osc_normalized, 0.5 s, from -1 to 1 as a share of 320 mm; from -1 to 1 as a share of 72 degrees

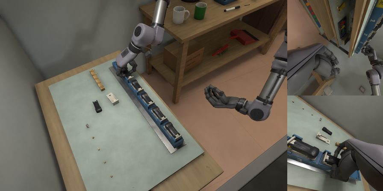R 160 -458 62, 0 -1 -100, 68 -74 1, 10, tips 15 28 108, 22 62 110, 5 45 63, -12 42 56, -28 40 51. L 100 -61 41, -45 -80 40, -11 50 86, 10, tips 15 -34 124, 22 -59 125, 5 -59 125, -12 -60 122, -31 -61 110. Base. Camera 716 -111 707, -56 -27 -78, -37 93 -5

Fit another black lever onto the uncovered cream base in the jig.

[0.000, 0.000, 0.000, 0.000, 0.000, 0.000, 0.65, -0.004, -0.030, 0.004, 0.000, 0.030, 0.007, 0.000, 0.000, 0.000, 0.000, 0.000, 0.000, 0.000, 0.000, 0.000, 0.000, 0.000, 0.000, 0.000, 0.000, 0.000, 0.80, 0.000, 0.000, 0.000, 0.000, 0.000, 0.000, 0.000, 0.000, 0.000, 0.000, 0.000, 0.000, 0.000, 0.000, 0.000, 0.000, 0.000, 0.000]
